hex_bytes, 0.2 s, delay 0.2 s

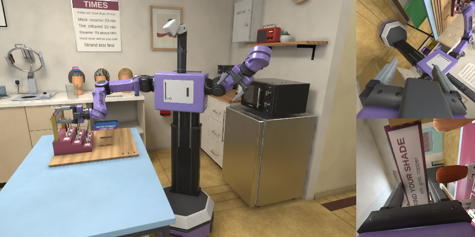R -632 316 1158, -95 -1 -30, -1 100 0, 61. L 230 160 1041, -45 72 53, -64 -67 38, 94. Base. Camera 516, 0 27 96, 100 -1 0

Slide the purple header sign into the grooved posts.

80080080080080080032E800800800800800800000800800800
